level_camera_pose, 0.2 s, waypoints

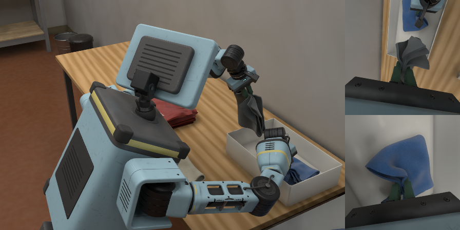R 437 1047 1325, 36 91 21, 78 -42 47, 10. L 293 797 1479, 39 90 18, -83 43 -36, 10. Base. Camera 1085, -1 51 86, 100 2 0
R609762581536591521578458547010 L573699620539590518417543464010 B500500500

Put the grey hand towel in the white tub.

R609761581535591520578459547045 L573699620539590518417543464000
